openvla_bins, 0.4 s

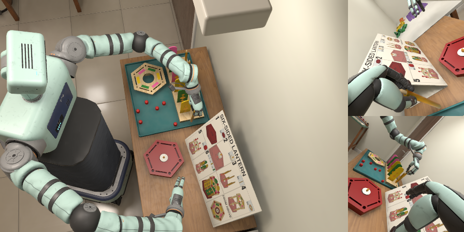R 11 295 1221, 3 7 100, 29 -96 6, 81, tips 13 -10 103, 18 89 104, 3 90 105. L 92 -19 1368, -1 39 92, -49 -80 33, 7, tips 13 -27 104, 20 -47 105, 6 -46 106. Base. Camera 1439, 2 -39 -92

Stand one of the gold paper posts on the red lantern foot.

128 128 128 128 128 128 255 128 128 128 128 128 128 128 128 128 85 177 95 128 134 141 10 128 128 128 128 128 128 128 128 128 128 128 128
